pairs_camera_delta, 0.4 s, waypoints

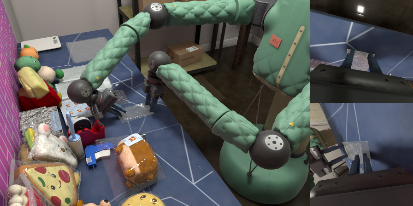R -137 38 1110, 65 38 66, -65 73 22, 11. L -21 13 1153, -18 82 54, 39 57 -72, 40. Camera 1488, 0 -79 -62

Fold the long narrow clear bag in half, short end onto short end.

R: position x=+0 y=-3 z=-2 rotation rx=+0.0 ry=+0.3 rz=-0.2 grip=+2 | L: position x=-1 y=+1 z=+0 rotation rx=-0.1 ry=+0.0 rz=+0.0
